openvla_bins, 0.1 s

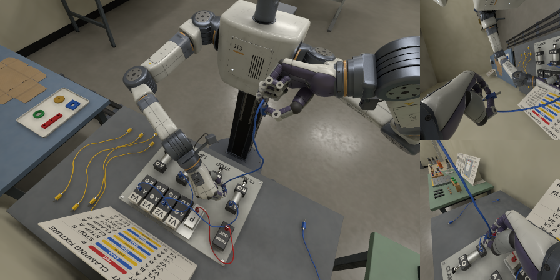R 45 164 721, 57 35 74, 16 84 -52, 0, tips 15 36 124, 16 58 125, 7 44 69, -9 40 61, -21 40 55. L 101 -62 438, -76 59 26, 42 76 -51, 3, tips 17 -33 107, 19 -57 107, 6 -45 63, -10 -44 55, -22 -42 51. Base. Camera 897, 3 -57 -82

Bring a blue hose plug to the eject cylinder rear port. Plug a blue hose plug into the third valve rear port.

114 128 130 127 123 128 0 128 128 128 128 128 128 128 128 127 128 128 127 128 128 127 123 139 140 129 123 122 0 128 128 128 128 128 128 128 128 128 128 128 128 128 128 128 128 128 128
